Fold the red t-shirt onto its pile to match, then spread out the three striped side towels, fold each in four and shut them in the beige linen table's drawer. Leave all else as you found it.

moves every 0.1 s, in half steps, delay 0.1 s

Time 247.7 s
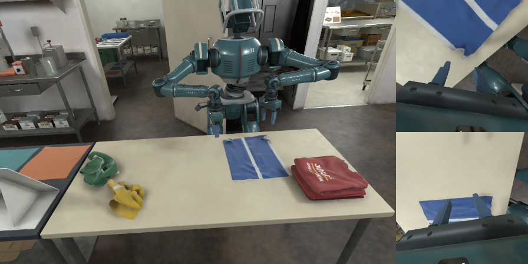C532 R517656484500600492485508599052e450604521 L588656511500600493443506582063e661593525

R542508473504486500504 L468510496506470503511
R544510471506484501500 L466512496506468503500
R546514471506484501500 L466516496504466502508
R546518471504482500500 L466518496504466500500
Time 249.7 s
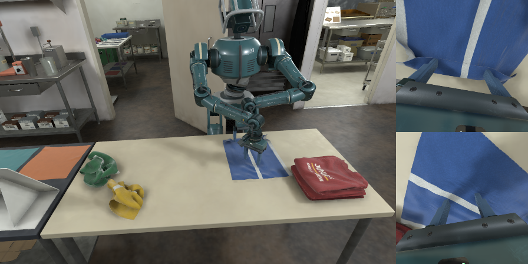C532 R559682461500600500427500568059e502613508 L559681505500600501401500489108e632615515

hold
hold
R500502500
L502502500
R500504500 L500504500
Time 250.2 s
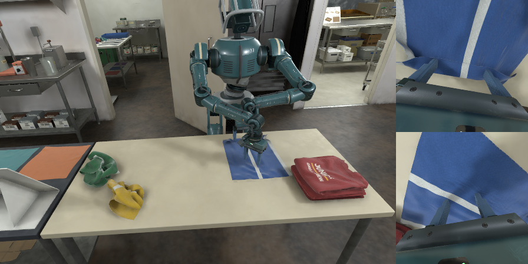C532 R559682461500600500426500568059e502613508 L559681505500600501401500489108e632615515

R500504500 L500504500
R500504500 L500504500
R500504500 L500504500
R500504500 L500504500
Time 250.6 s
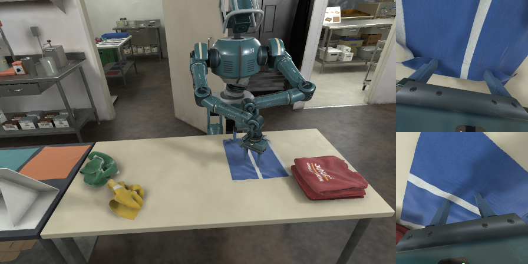C532 R559683461500600500427500568059e502613508 L559682505500600501401500489108e632615515

R500504500 L500504502
R500504500 L501504508
R500506500 L500504514
L500504518
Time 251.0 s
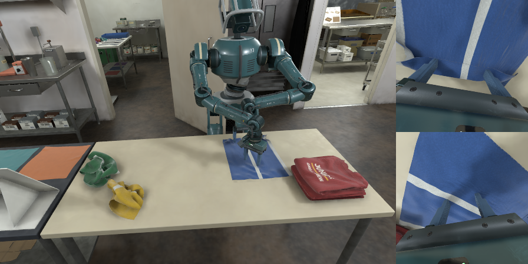C532 R559683461500600500427500568059e502613508 L559682506500600500401500489108e632615516

R500504500 L500504520500500500500
L500504520
L500504520
L500504520
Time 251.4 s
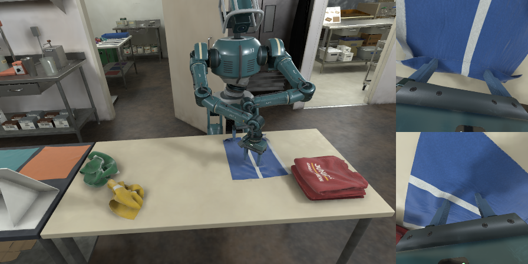C532 R559683461499600500426499568059e502613508 L558682510500600500401500489108e632616516

R500502500 L502504520
L501504522
L501504522
R498504498 L499504522
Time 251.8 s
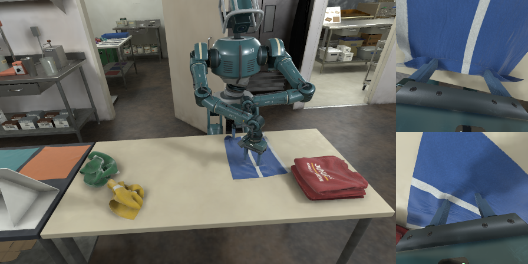C532 R559683461500600500426499568059e502613508 L558682514500600500401500489108e632617517

L499504522
L499504524
L500504520
L500504520
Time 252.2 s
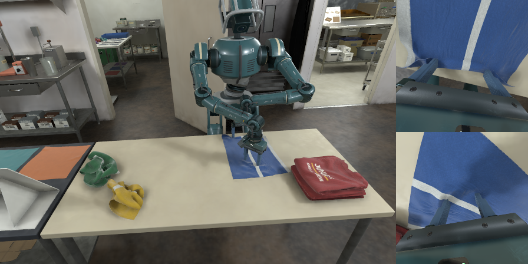C532 R559683461500600501426499568059e502613508 L558682518500600500401500489108e632618517

R498502498 L499504522
L499504522
L499504522
R500504498 L500504520
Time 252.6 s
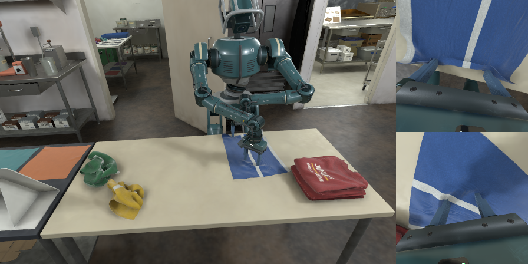C532 R559683461500600501426499568059e502613508 L558682521500600500401500489108e632619517

L500504520
L500502514
hold
hold
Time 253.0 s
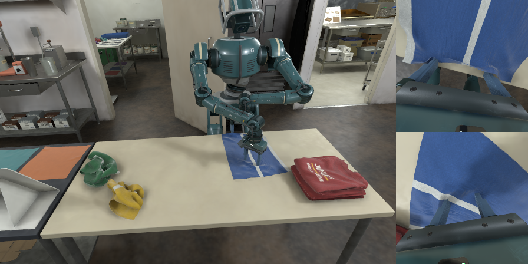C532 R559683461500600500426499568059e502613508 L558682524500600500401500489108e632620518

hold
hold
L502482502500504500494
L501460504500510500490
L502440500500518502486
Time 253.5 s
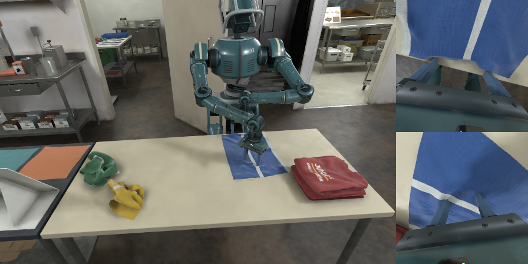C532 R559683461500600500426499568059e502613508 L558678525500600500400500493099e632618517

L506430499500526500484
L512434499500532500500
L516444498500536500489
L523452495500536500500e521456493
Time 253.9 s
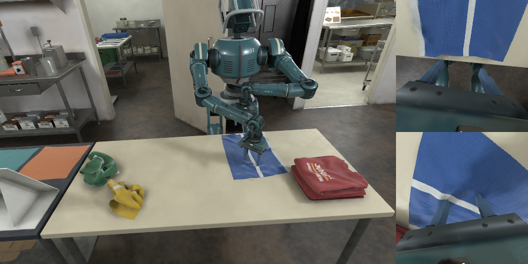C532 R559683461500600500427499568059e502613508 L560664525499600500401500515074e635610514

L529458494498536498493
L533464492498536498500
L535468490498536500494
L538472489498536500500
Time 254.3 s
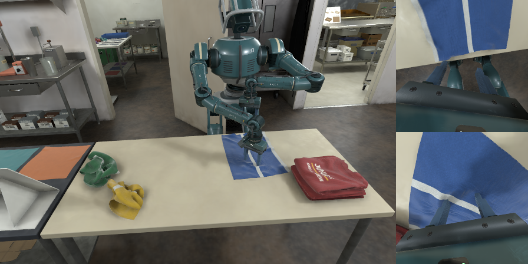C532 R559683461500600500427499568059e502613508 L567656523500600498409501541061e642602514

L542476489498534498495
L544480487498534498500
L546482486498536498497
L548484486498536498500
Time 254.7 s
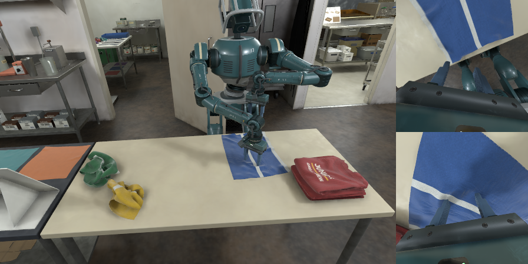C532 R559683461500600500427499568059e502613508 L577651521500600496423502564053e651597518

L548488486496534498500
L548490484496536498500
L551494482496536498497
L553496480498536498500
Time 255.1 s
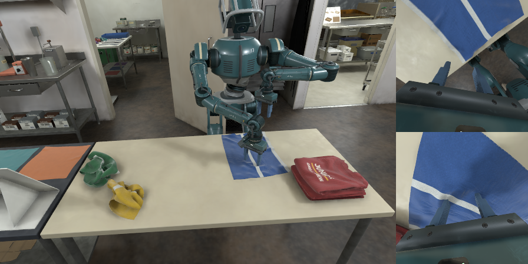C532 R559683461500600500426499568059e502613508 L587649517500600494443505582050e662593525

L551496480498534498500
L542498483496528498500
L531500490496520498500
L517500494498510498500
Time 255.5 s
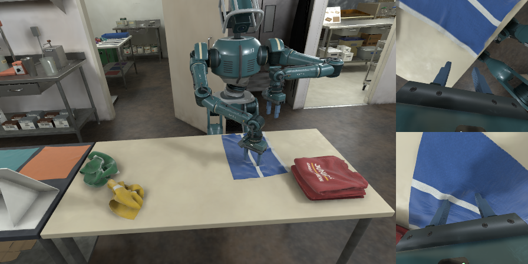C532 R559683461500600500426499568059e502613508 L596648514500600491461508592050e670591533

hold
hold
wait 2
R498504498
R495504493
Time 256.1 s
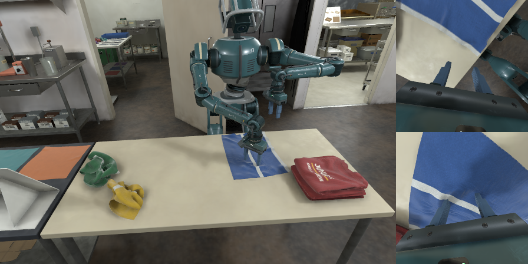C532 R559683461500600500426499568059e502613508 L597648514501600491462508592050e670591533

R492502487
R490504485
R490504485
R490502485
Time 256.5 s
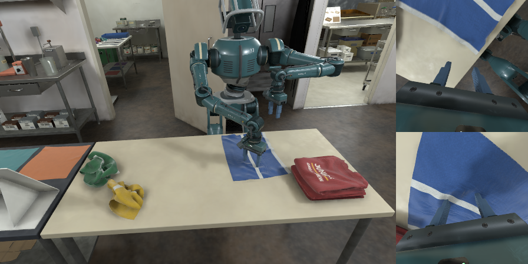C532 R557683458500600500426499568059e503613508 L597648514501600491462508592050e670591533

R490504485
hold
hold
R498504498
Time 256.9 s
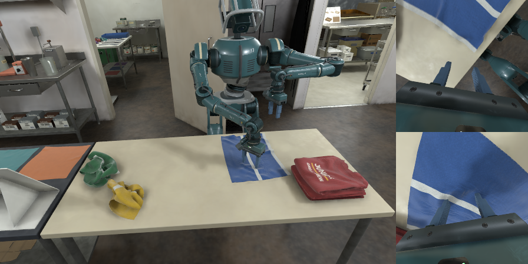C532 R556683456500600500426499568059e504612508 L597648514501600491462508592050e670591533

hold
R500500498
R500482500500502498500
R498458502498506498500
R493430505498514500500
R486410512498520500500
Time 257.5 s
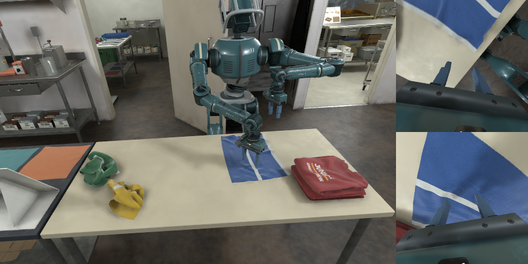C532 R555672457500600499432501573059e499610506 L597648514501600491462508592050e670591533

R473408519498524500500
R457416525498526500500
R444426531498528498500e419472502
R433434536496528498497
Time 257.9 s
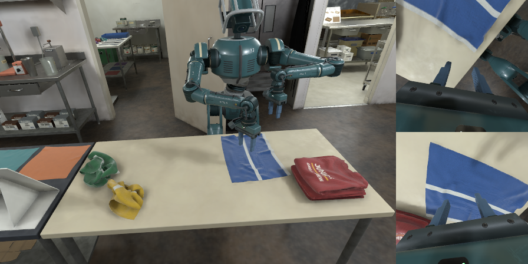C532 R547656462501600497445503583059e484604506 L597648514501600491462508592050e670591533

R425444539496526500500
R420452541498524500500
R418460540498524498500
R414466542498524498500
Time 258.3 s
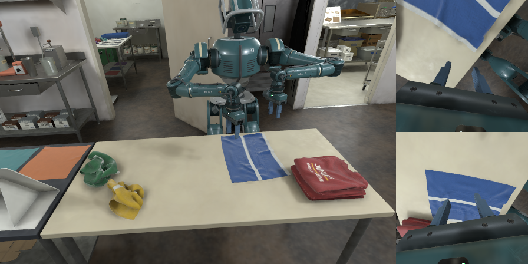C532 R528644471501600493463507593056e465600511 L597648514500600491462508592050e670591533

R412472544496524500500
R410478543496524500496
R410482543496524498500
R410486543498522498500
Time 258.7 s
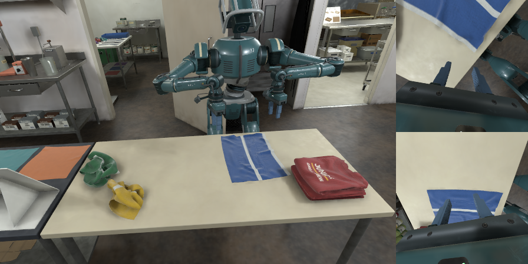C532 R509639480501599489481511597052e447599522 L597648514500600491462508592050e670591533

R410492543498522498500
R412494542496522498500
R427496535496518498500
R448500526498512498497
